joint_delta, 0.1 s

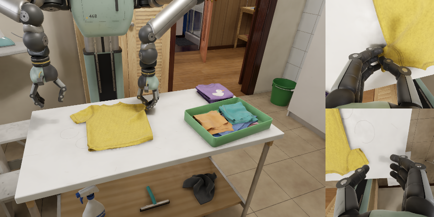R joints 115 52 -126 118 -68 6 -117, 457 -282 919, 0 1 -100, 0 -100 -1, 49, tips 0 -35 145, 23 32 147, 0 32 147, -23 32 147. L joints 102 23 -125 108 -58 1 -125, 473 115 840, 0 0 -100, -45 -89 0, 0, tips 0 6 143, 23 -3 144, 0 -11 147, -23 -2 144. Torso joints 734. Base. Camera 1362 -164 1374, -80 32 -51, 35 94 3

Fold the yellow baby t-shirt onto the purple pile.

R500500500500500500500499t500500500i500500500m500500500r500500500 L510500514507485511538500t500493497i500501500m500509497r500501500 B500500500
